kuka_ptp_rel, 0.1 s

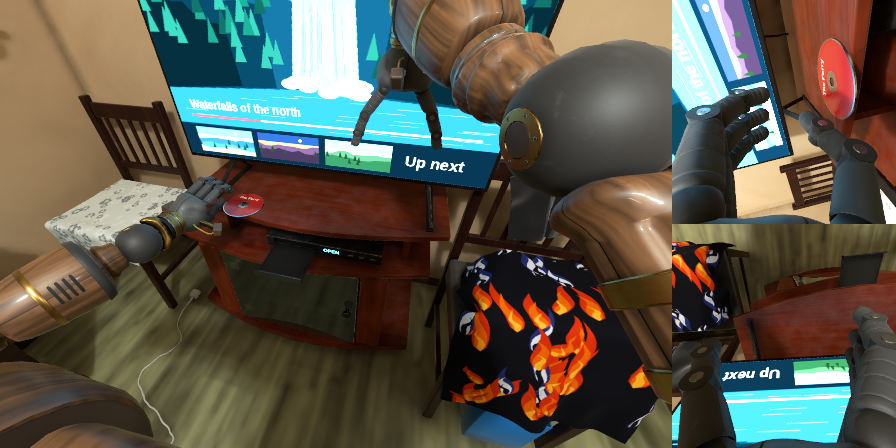R joints 113 -24 1 9 -112 -64, 671 43 942, 0 0 -100, 0 100 0, 126, tips 0 -75 145, 23 74 147, 0 74 147, -23 74 147. L joints -7 70 110 6 -15 47, 658 471 748, 99 -9 -13, -10 29 -95, 30, tips 0 25 145, 23 -23 147, 0 -23 147, -23 -23 147. Torso joints 413. Camera 147 22 1147, 75 20 -63, 26 -97 0

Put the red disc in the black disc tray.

R: PTP_REL {A1 -0.12, A2 -0.01, A3 0.20, A4 -0.04, A5 -0.09, A6 0.02}
L: PTP_REL {A1 0.07, A2 -0.14, A3 0.98, A4 2.84, A5 -3.15, A6 0.44}
L: GRIP(29.5)
